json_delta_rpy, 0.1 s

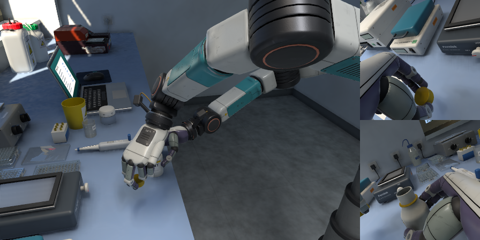R 556 359 48, -19 89 -42, 95 27 14, 40, tips 16 17 122, 21 73 123, 4 71 123, -13 68 119, -27 70 107. L 511 478 86, 9 2 -100, 7 -100 -2, 24, tips 15 -27 122, 24 -66 123, 6 -67 123, -8 -29 66, -17 -31 57. Camera 160 827 509, 48 -73 -48, -84 -55 -1

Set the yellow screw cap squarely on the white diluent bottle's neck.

{"right": {"grip": 0.27}, "left": {"position": {"x": 4.0, "y": -14.2, "z": 15.0}, "rotation": {"roll": 0.3, "pitch": -0.9, "yaw": 0.4}, "grip": 0.11, "ring": {"ring_x": -0.4, "ring_y": -1.3, "ring_z": 2.1}, "little": {"little_x": -0.5, "little_y": -0.2, "little_z": 1.7}}}
